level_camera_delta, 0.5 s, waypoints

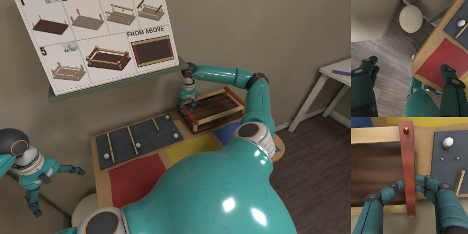R 46 633 709, -1 100 -2, -91 -2 -41, 21, tips 0 -19 145, 12 19 146, -12 19 147. L -375 535 239, 0 100 1, 60 -1 80, 126, tips 0 75 145, 12 -74 147, -12 -74 147. Base. Camera 719, -2 69 72, 100 3 0

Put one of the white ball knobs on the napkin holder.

R500498500500500501509t500495500i500504500m500504500 B500500500
